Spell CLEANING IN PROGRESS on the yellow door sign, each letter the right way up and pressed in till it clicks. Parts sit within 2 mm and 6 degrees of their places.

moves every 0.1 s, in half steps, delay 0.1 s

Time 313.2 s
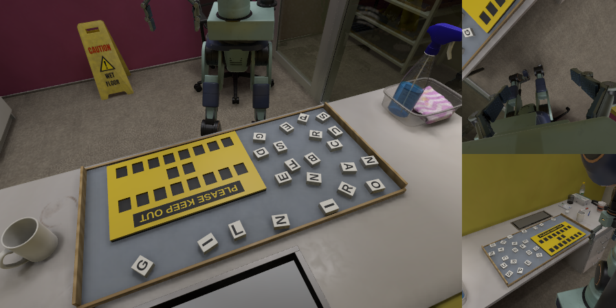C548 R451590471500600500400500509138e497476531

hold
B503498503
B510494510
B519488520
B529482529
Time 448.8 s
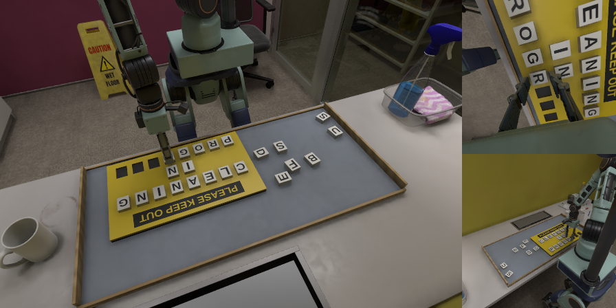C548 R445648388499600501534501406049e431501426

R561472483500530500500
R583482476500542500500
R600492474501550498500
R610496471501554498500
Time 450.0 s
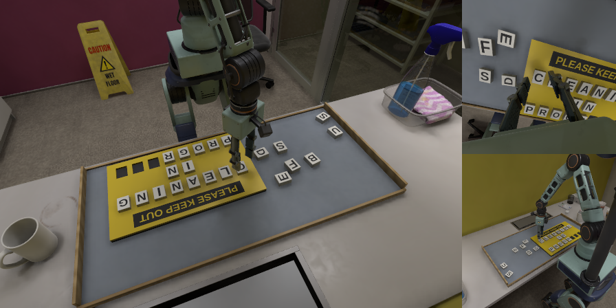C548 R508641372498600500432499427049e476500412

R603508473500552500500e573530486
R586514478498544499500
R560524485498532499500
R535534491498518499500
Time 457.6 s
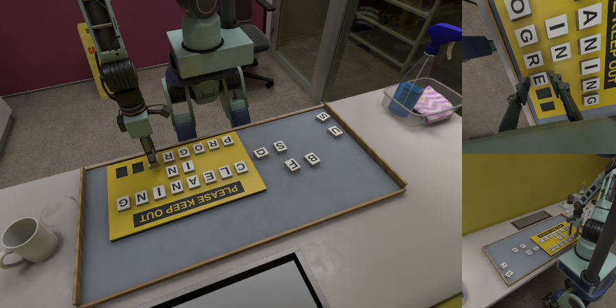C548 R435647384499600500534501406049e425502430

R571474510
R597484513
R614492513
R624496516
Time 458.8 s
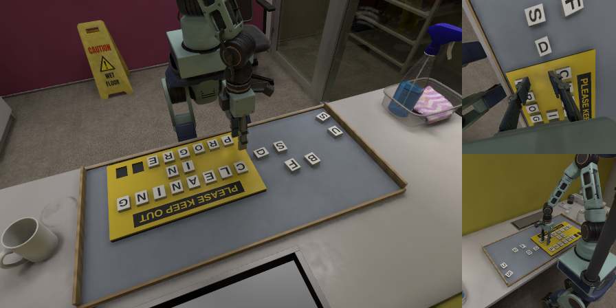C548 R509642394498600500534501406049e473497416

R615506515e564524476
R597514513
R569526510
R542532506
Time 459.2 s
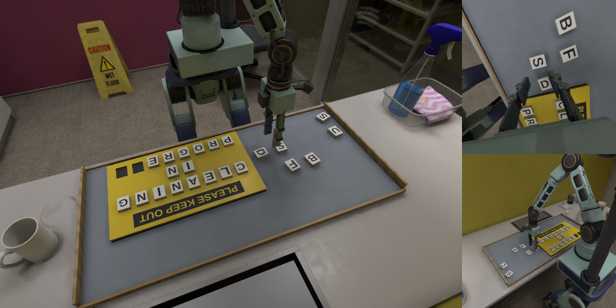C548 R530643397498600500534501406049e484501412

R518528502
R504518499
R498508499
R500502500
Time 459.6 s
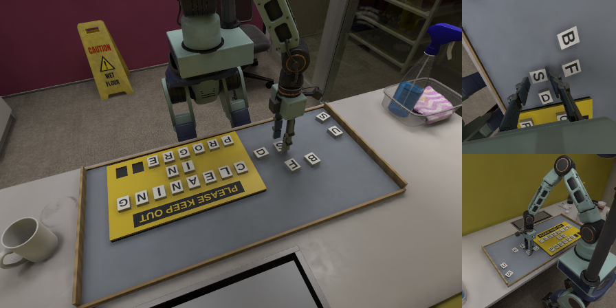C548 R536649398499600500534500406049e490505409

hold
R500500500
R500502500
R500514500
R499526502
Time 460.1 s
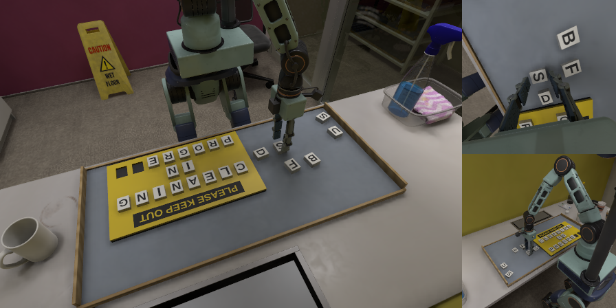C548 R536650398499600500534500406049e491505409

R500522500
R500512500
hold
R500502500
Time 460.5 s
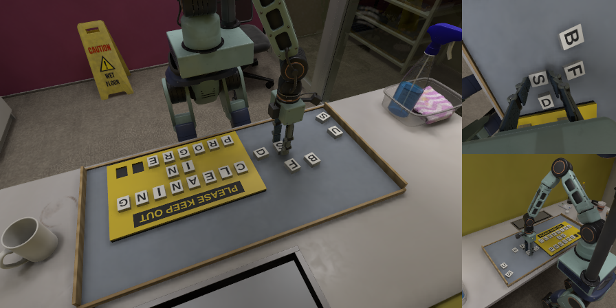C548 R536654398499600500534500406049e493508407

hold
R500500500500500500481
hold
hold
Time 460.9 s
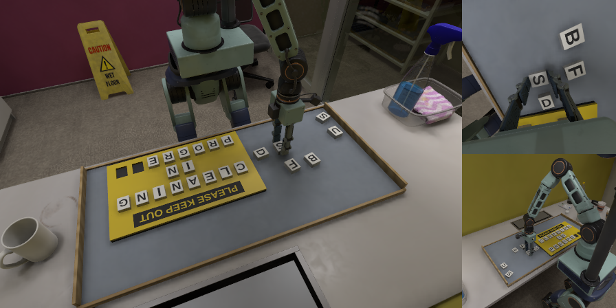C548 R536654398499600500534500406042e493508407

hold
hold
hold
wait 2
R500478500
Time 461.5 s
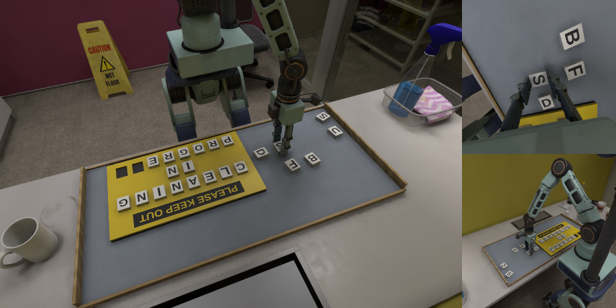C548 R536654398499600500534500406041e493508407

R496458499
R480454497
R460462492
R432474489
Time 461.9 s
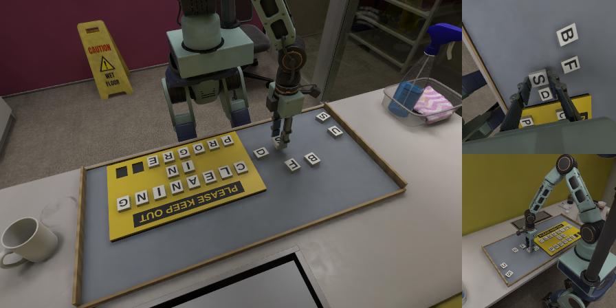C548 R533646398499600499534500406041e489503410

R407484486
R388492481
R378494480
R371496480
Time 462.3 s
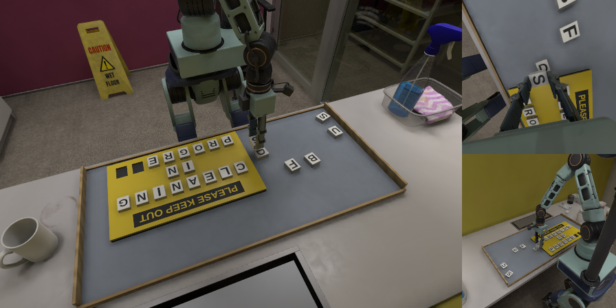C548 R508643394500600500534500406041e470497415

R369498479
R372500478e414498522
R374500479
R369500479
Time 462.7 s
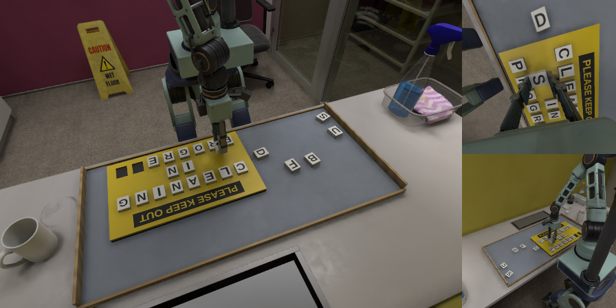C548 R480642389500600501534501406041e450496421

R371498480
R371500480
R372500478
R372502478
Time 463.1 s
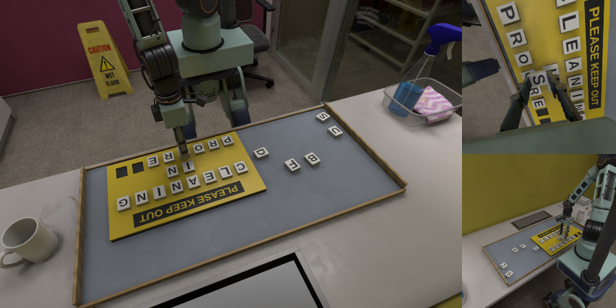C548 R455642385500600501534501406041e437498426

R373502481
R385504483
R403508485
R432516489
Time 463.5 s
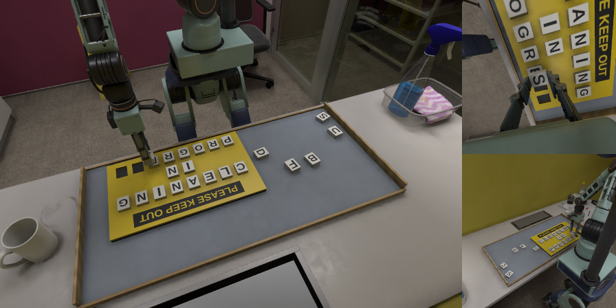C548 R427644380500600501534501406041e420504433

R458522494
R482524496
R498522499e493514489
R502514501e496508494
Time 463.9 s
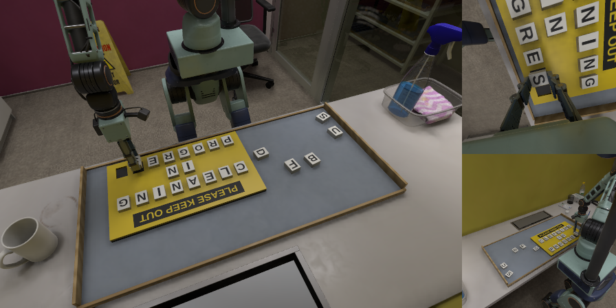C548 R421648379500600501534501406041e417508432

hold
R500500500
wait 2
R501504498
R503510499
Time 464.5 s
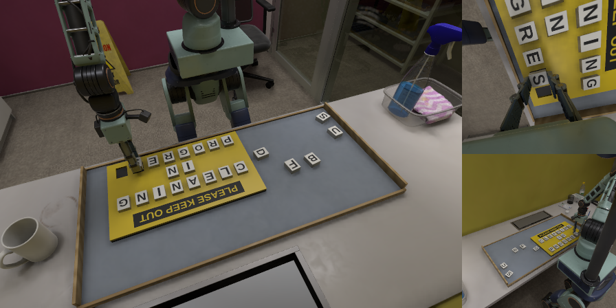C548 R421649379499600501534501406041e416509431

R502516501
R499518502
R499526502
R500534500
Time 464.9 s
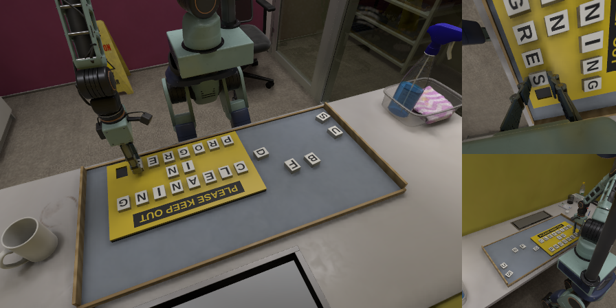C548 R421651379499600500534501406041e416510430

R502534501
hold
R502518501
R502502501
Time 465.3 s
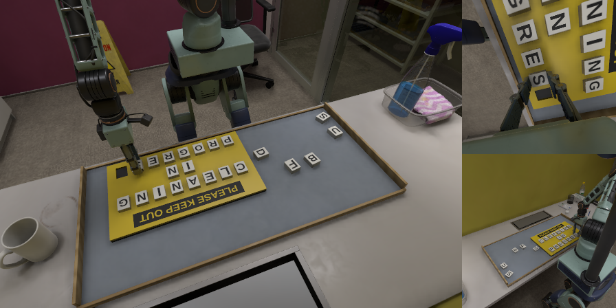C548 R421652379499600501534501406041e416511429

R502498501
hold
hold
R500498500500500500510
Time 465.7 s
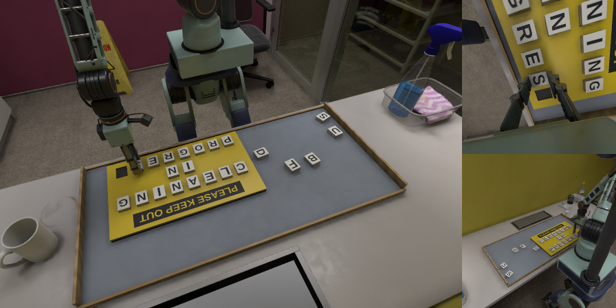C548 R421652379499600501534501406041e416511430

R500498500500500500508
hold
R500500500
R500492500
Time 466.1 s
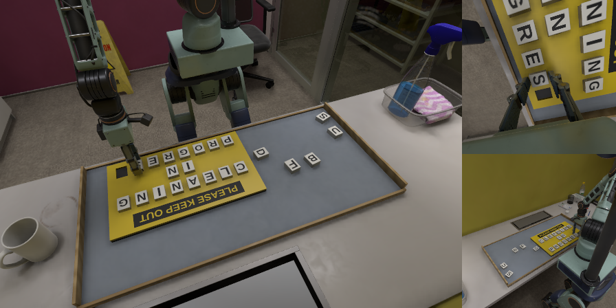C548 R421652379499600501534501406049e416510430

R500476500
R509464503500502500500
R526462509500506500500
R551466518500512500500
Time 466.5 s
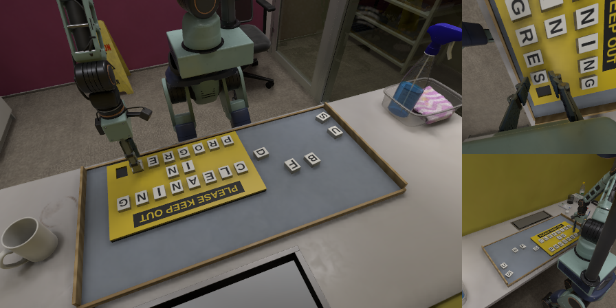C548 R423646380499600501533501406049e417507432

R576478525500516500500
R597488532501522498500
R612494538501526498500
R617496535501526498500e573472479
